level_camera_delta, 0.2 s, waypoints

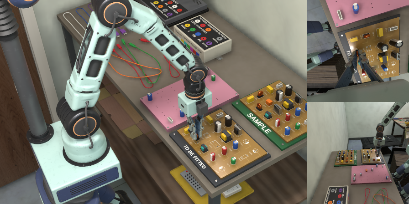R 50 1267 1191, 0 100 0, 86 0 51, 8. Camera 1312, -5 68 73, 100 7 0

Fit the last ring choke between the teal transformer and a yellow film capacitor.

R500504500500500500492
